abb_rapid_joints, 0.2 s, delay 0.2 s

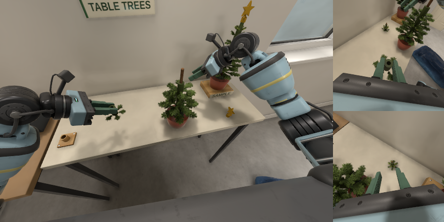R joints 87 36 -35 90 -106 80 -21, 648 -197 969, 41 55 -73, 82 -57 3, 40. L joints 62 40 -20 124 -107 77 -9, 503 145 958, 39 -70 -60, -87 -49 1, 22. Torso joints 374. Base. Head -8 50. Camera 202 -11 1271, 64 -9 -77, -14 -99 0
T_ROB_R: MoveAbsJ [87.3,36.0,-34.9,89.6,-106.1,80.1,-20.8], vmax, fine, tool0;
T_ROB_R: g_MoveTo 40.1;
T_ROB_L: MoveAbsJ [62.3,39.5,-20.2,124.1,-106.9,76.9,-9.5], vmax, fine, tool0;
T_ROB_L: g_MoveTo 21.7;
Set_torso [374.1];
Set_base [0.0,0.0,0.0];
Set_head [-7.9,50.0];

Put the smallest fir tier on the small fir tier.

T_ROB_R: MoveAbsJ [92.1,23.7,-39.8,64.5,-104.3,76.9,-41.4], vmax, fine, tool0;
T_ROB_L: MoveAbsJ [77.6,28.6,-28.0,121.9,-110.4,84.6,0.6], vmax, fine, tool0;
T_ROB_L: g_MoveTo 17.3;
Set_torso [375.4];
